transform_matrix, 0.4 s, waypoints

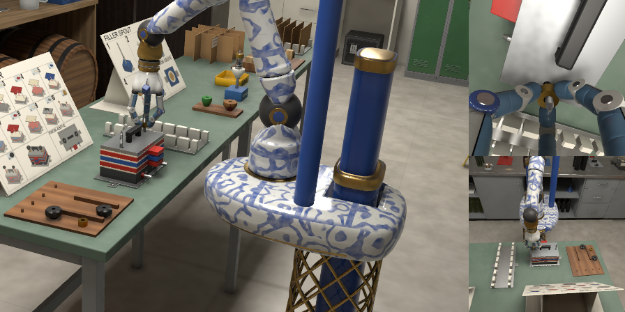R 450 -17 977, 0 6 -100, 99 -14 -1, 15, tips 0 -15 146, 15 8 147, -13 8 146. Base. Camera -323 1637 1635, 27 -89 -38, -94 -32 8
matrix: 0.137 0.991 0.000 0.450 0.989 -0.137 0.058 -0.017 0.058 -0.008 -0.998 0.977; gripper: 0.015; thumb: 0.000 -0.015 0.146; index: 0.015 0.008 0.147; middle: -0.013 0.008 0.146
base: 0.000 0.000 0.000

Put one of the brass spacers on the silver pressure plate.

matrix: 0.136 0.991 0.002 0.450 0.990 -0.136 0.027 -0.015 0.027 -0.001 -1.000 0.963; gripper: 0.001; thumb: 0.000 -0.001 0.139; index: -0.005 -0.003 0.134; middle: 0.004 -0.003 0.135
base: 0.000 0.000 -0.001
